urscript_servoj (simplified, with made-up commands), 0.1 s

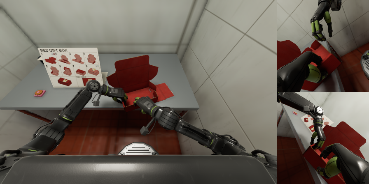R joints 17 33 -57 136 2 -63 36, 350 -3 899, 30 22 -93, 73 57 37, 34, tips 15 23 125, 24 70 125, 6 74 126, -10 41 66, -21 39 60. L joints 24 34 -30 100 78 -74 -52, 422 110 846, 2 -17 -98, -13 98 -18, 6, tips 16 -36 124, 23 -59 125, 6 -55 124, -10 -43 56, -22 -42 51. Torso joints 446. Base. Head 0 54. Camera 95 0 1406, 59 0 -81, 0 -100 0
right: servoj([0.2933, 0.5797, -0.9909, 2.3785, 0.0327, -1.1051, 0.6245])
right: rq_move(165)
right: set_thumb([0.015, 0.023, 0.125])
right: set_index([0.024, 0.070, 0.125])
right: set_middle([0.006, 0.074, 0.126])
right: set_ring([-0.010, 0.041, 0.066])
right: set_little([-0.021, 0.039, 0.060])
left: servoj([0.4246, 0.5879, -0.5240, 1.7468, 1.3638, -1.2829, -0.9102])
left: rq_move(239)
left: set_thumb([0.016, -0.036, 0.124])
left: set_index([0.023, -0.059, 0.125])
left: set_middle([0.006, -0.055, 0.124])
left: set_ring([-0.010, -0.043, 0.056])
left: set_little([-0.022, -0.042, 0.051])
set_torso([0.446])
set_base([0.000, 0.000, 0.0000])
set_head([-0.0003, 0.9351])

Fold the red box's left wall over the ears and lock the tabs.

right: servoj([0.4198, 0.6414, -0.9074, 2.3437, 0.2871, -1.2112, 0.6116])
right: rq_move(170)
right: set_middle([0.006, 0.070, 0.125])
right: set_ring([-0.010, 0.041, 0.065])
left: servoj([0.4243, 0.5862, -0.5229, 1.7428, 1.3670, -1.2817, -0.9126])
left: rq_move(255)
left: set_thumb([0.016, -0.042, 0.122])
left: set_index([0.023, -0.056, 0.124])
left: set_middle([0.006, -0.053, 0.124])
left: set_ring([-0.011, -0.043, 0.056])
left: set_little([-0.021, -0.041, 0.051])
set_torso([0.447])
set_base([0.000, 0.000, -0.0003])
